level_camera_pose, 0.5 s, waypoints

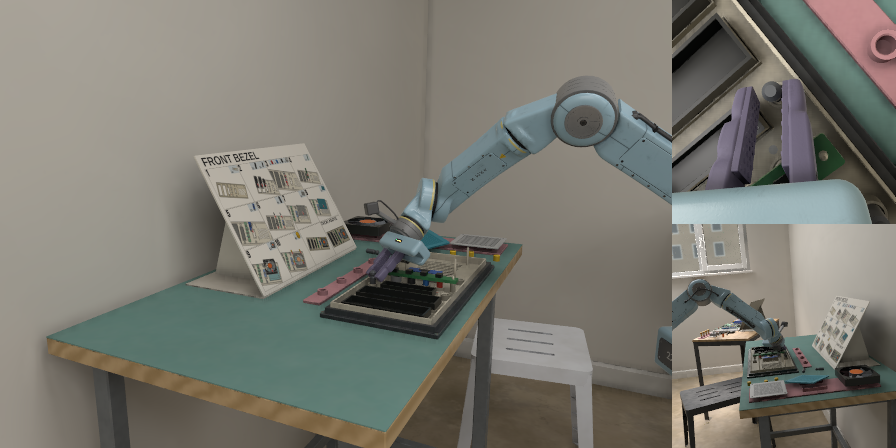R 74 311 1025, -63 66 -40, -54 -1 84, 17. Base. Camera 352, 0 21 98, 100 0 0
R518578506437566460446499584017 B500500500

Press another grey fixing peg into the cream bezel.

R525568513459577451422499563022
